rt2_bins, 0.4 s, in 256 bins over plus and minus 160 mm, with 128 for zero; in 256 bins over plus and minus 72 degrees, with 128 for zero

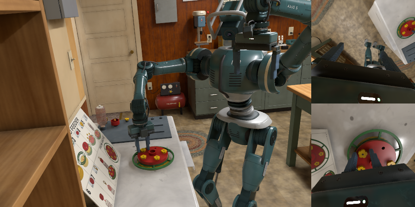R 550 -148 56, 0 0 -100, -94 34 0, 36. L 435 318 444, 0 0 -100, 0 -100 0, 110. Base. Camera 1187 716 653, -61 -72 -34, -74 67 -8

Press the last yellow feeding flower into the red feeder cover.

0 120 111 153 128 128 130 171 128 128 128 128 128 128 0 128 128 128
